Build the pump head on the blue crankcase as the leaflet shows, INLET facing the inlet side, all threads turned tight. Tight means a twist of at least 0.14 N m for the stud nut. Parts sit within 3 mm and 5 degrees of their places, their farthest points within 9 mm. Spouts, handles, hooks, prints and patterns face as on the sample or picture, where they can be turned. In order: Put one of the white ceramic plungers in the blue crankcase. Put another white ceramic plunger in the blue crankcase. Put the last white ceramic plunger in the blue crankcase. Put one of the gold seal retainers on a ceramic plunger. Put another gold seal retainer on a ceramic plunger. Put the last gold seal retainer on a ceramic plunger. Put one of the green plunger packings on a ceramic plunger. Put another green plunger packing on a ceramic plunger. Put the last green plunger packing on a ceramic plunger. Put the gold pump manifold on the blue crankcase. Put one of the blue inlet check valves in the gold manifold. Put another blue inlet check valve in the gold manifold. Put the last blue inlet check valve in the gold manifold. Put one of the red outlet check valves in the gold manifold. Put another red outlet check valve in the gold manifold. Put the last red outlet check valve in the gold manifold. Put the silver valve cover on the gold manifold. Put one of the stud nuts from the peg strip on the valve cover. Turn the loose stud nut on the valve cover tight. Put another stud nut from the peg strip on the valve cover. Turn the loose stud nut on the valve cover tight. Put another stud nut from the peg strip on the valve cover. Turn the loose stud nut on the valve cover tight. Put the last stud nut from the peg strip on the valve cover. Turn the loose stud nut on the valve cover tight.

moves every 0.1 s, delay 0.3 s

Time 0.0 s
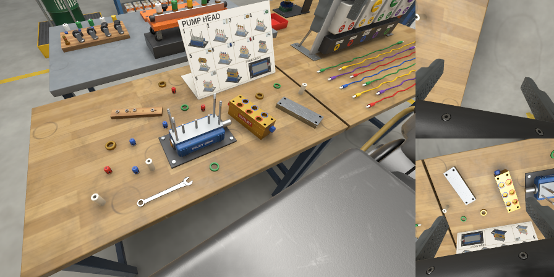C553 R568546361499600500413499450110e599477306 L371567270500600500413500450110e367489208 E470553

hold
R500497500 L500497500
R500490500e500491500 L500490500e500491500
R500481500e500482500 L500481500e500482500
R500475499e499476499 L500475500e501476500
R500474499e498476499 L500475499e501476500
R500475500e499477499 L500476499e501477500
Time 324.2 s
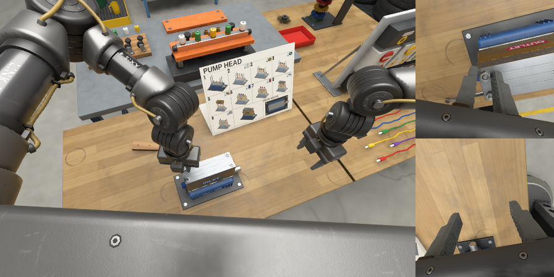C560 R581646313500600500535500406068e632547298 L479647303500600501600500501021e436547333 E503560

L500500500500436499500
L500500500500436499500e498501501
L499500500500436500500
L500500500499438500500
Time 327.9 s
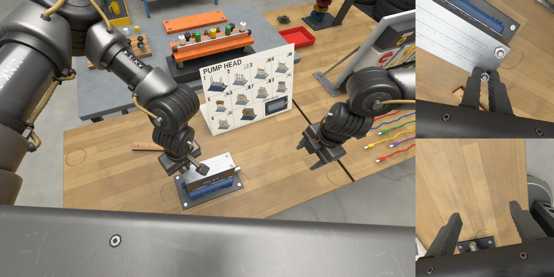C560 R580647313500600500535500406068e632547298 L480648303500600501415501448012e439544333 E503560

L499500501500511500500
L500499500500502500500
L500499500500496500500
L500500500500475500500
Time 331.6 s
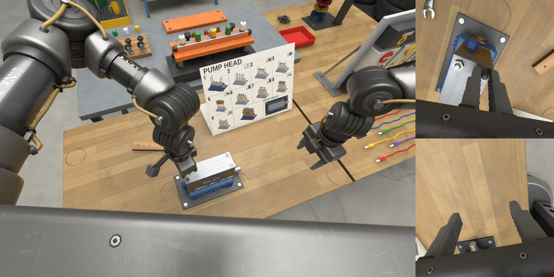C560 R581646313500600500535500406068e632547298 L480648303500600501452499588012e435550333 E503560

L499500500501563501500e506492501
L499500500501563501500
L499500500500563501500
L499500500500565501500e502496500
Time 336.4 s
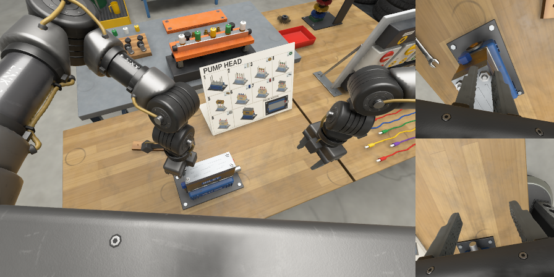C560 R581646313500600500535500406068e632547298 L479648303500600500522500598021e435549333 E503560

L500500499500473500500
hold
hold
L500500500500500500500
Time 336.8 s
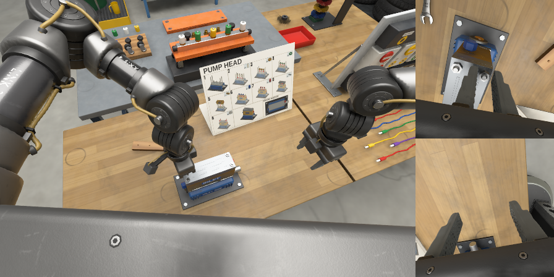C560 R581646313500600500535500406068e632547298 L480648303500600500453500588014e434551333 E503560

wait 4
L500500500500525500500e502496500
L500500500500550500500
L500500500500562500500
L500500500500563501500e503496501
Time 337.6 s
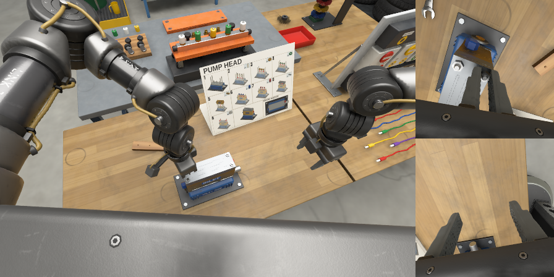C560 R581646313500600500535500406068e632547298 L480648303500600500449500586012e435551333 E503560

L500500500501563501500
Re501500500 L500500500501564500500e504494500
L500500500500564500500
L500500499500563500500
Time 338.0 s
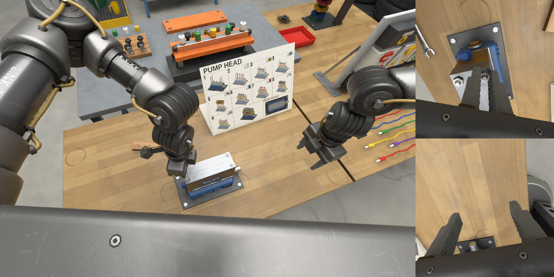C560 R581646313500600500535500406068e632547298 L480648303500600500524500597012e435549333 E503560

L499500499500563501500
L499500499501563501500e505494500
L499500499501564501500
L499500499500563501500
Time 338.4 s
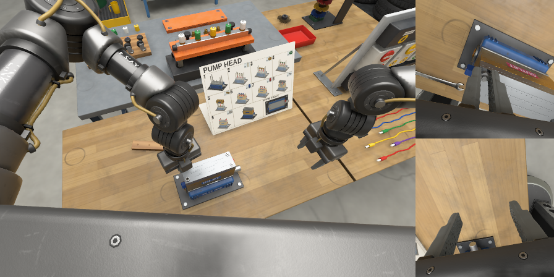C560 R580645313500600500535500406068e632546298 L479647303500600500591500541012e436547333 E503560

L499500499500564501500
L499500499500564501500e503496500
L498500499500564501500
L498500499500564501500
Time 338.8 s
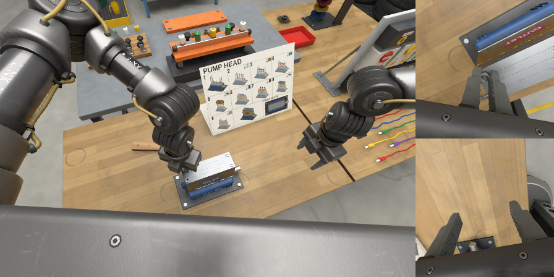C560 R580646313500600500535500406068e632547298 L480648303500600501590500456012e437546333 E503560

L498500500500565501500e504495500
L498500500500563501500
L498500500500563501500
L498500500501564501500
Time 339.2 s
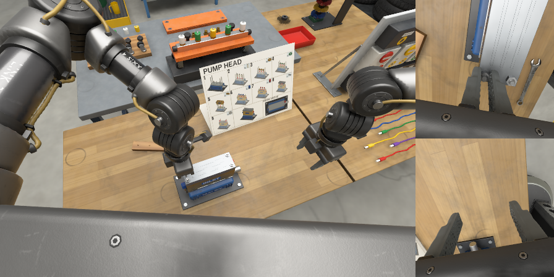C560 R580646313500600500535500406068e632547298 L480648303501600501520501402012e438546333 E503560

L498500500501565501500e507495499
L498500500501563501500
L498500501500556501500
L499500501500545501510
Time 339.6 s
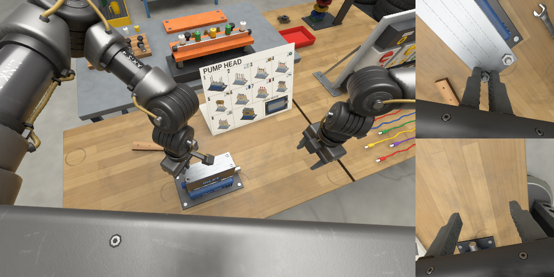C560 R580646313500600500535500406068e632547298 L480648303501600500437501423012e438544333 E503560

L499500501501526501509
hold
L500499500500502500500
L500499500500496500500
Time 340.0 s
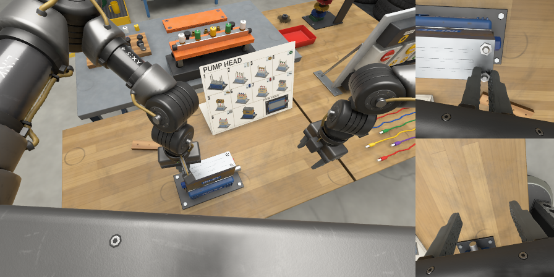C560 R580644313499600500535500406068e632546298 L480647303500600500400500490012e439541333 E503560

L500500500500475500500e502497500
L499500500500452500500
L500500500500440500500
L500501499500437499500
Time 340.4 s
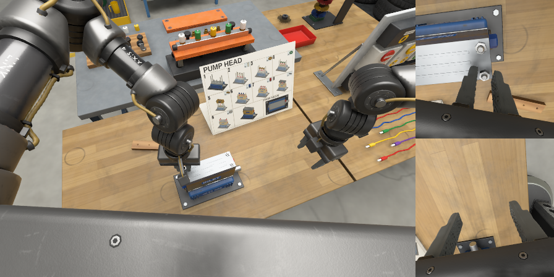C560 R580645313500600500535500406068e632546298 L479647303500600501400500498021e440541332 E503560

L500500500500436499500
L499500500500437499500e497502500
L500500500500436500500
L500500499500437500500
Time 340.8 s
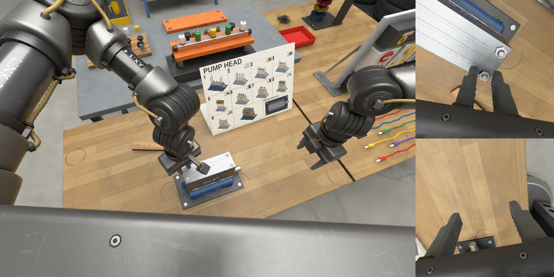C560 R581646313500600500535500406068e632547298 L480648303500600501430500429021e439543333 E503560

L500500499500436500500
L500499500500435499500e497503501
L500500500500437499500
L499500500500437500500
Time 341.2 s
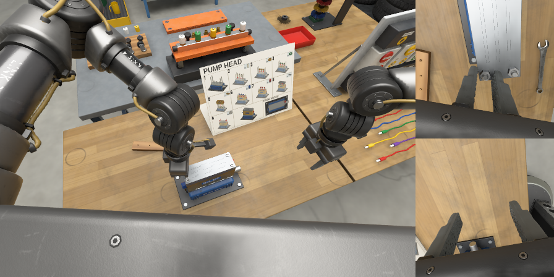C560 R581646313500600500535500406068e632547298 L479648303500600501511501401021e438545333 E503560

L499500500500437500500e499503500
L500500500500437500500
L500500500500436500500
L500500500500436500500e498503501
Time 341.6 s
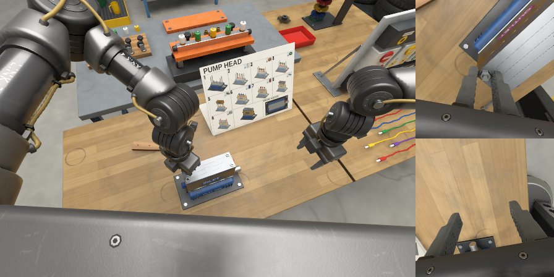C560 R581646313500600500535500406068e632547298 L479648303500600501585500447021e437547333 E503560

L500500500500436499500
L500500500500437499500e499502499
L500500499500437500500
L500499499500437500500
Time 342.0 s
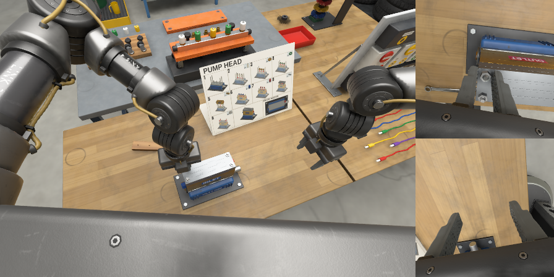C560 R580646313500600500535500406068e632547298 L479648303500600501594500534021e436548333 E503560

L500499500500437500500
L500500500500437500500e498502501
L500501500500445499500
L500500500500456499479
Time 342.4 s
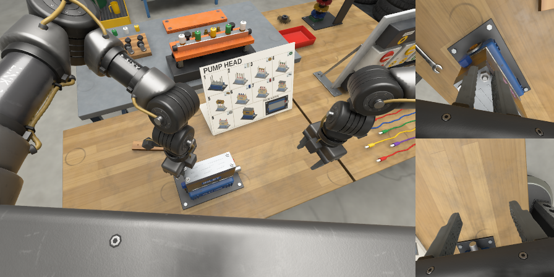C560 R581645313500600500535500406068e632547298 L479648303500600501533499594021e436549333 E503560

L500500500500473500500
L500500500500489500500
hold
hold
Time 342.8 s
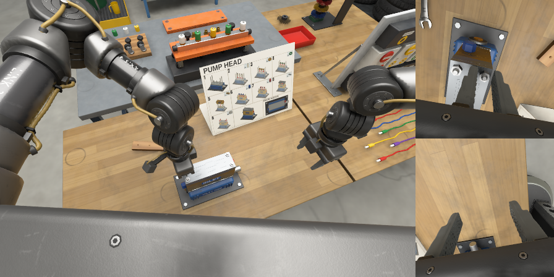C560 R581646313500600500535500406068e632547298 L479648303500600501458500591021e435551333 E503560

hold
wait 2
L499500500500523500500
L499500500500546500500e503494499
L500500500500558501500
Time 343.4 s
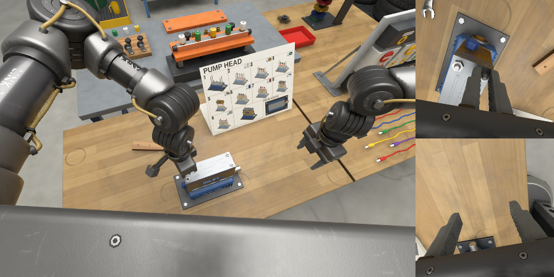C560 R581646313500600500535500406068e632547298 L480648303500600501449500586012e435551333 E503560

L500500500500560501500
L500500500500560501500
L500500500500559500500
L500500500500559500500
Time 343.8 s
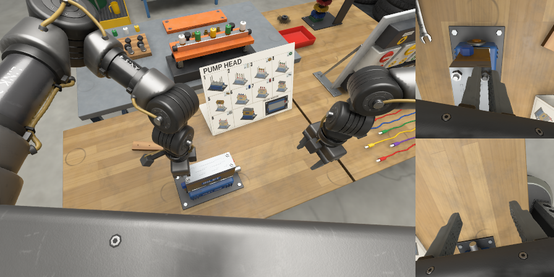C560 R581646313500600500535500406068e632547298 L479648303500600501498499600012e435550333 E503560

L499500500500559500500
L499500499501559500500e504493501
L499500499501559501500
L499500499500560501500
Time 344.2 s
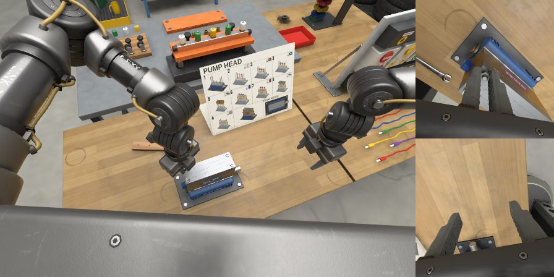C560 R581646313500600500535500406068e632547298 L480648303500600500573500569012e435549333 E503560

L499500499500559501500
L499500499500560501500e503495500
L499500499500559501500
L499500499500559501500
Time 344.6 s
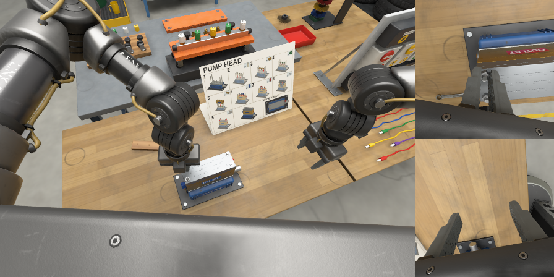C560 R580645313499600500535500406068e632546298 L479647303500600501600500492012e437546333 E503560

L499500499500559501500e503495500
L498500500500559501500
L498500500500557501500
L498500500500550501500
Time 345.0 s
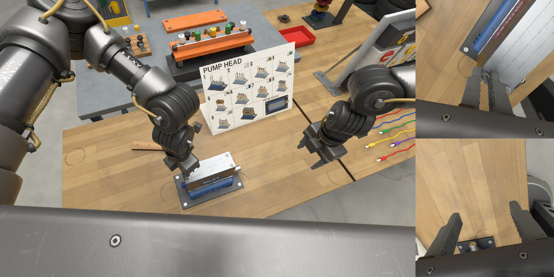C560 R580645313499600500535500406068e632546298 L480647303500600501561500421012e437545333 E503560

L498500500500541501500
L498500500500536501500e505496500
L498500500500535501500
L498500500500536501500
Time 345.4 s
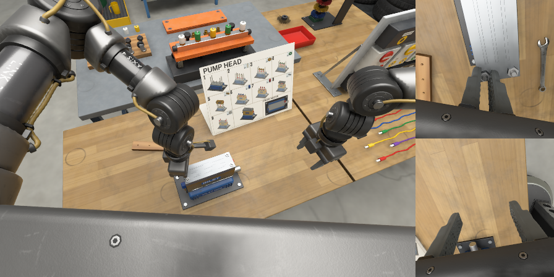C560 R580646313499600500535500406068e632547298 L480648303500600501487501401012e438545333 E503560

L498500500500536501500
L498500500500535501500
L498500500500534501500
L499500500500495500500
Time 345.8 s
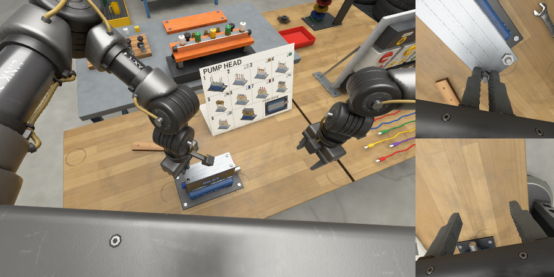C560 R580647313500600500535500406068e632547298 L480649303500600500440501420012e439545333 E503560

hold
hold
hold
L500500500500498500500
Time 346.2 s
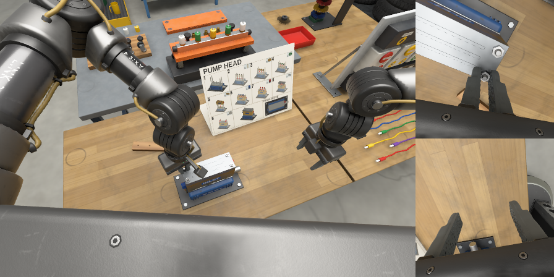C560 R580646313499600500535500406068e632547298 L480649303500600500419500441012e439545333 E503560

L500500500500498500510
L500500500500498500509
L500500500500499500500
hold
L500499500
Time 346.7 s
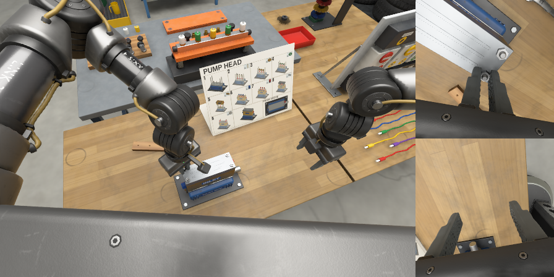C560 R581646313500600500535500406068e632547298 L480649303500600500425500434012e439545333 E503560

L500495500
L499489500
L498483499
L495479499
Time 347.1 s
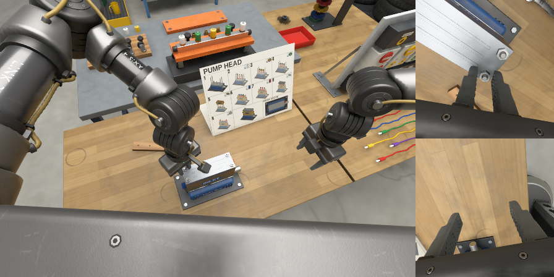C560 R581646313500600500535500406068e632547298 L480649303500600500426500433021e439545333 E503560

L487475500e487475498
L477473499499500500519e478471496
L466470499
L458469499
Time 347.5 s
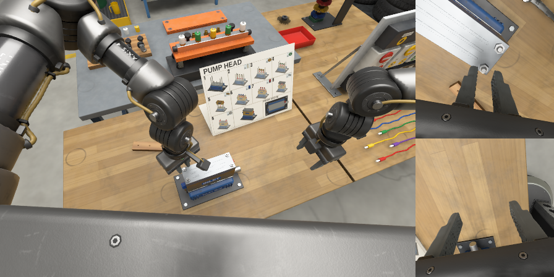C560 R581646313500600500535500406068e632547298 L479643303500600500426501433021e437539332 E503560

L459472499
L464478498500500501500e465472487
L472486498e495449483
L478491499e521434479
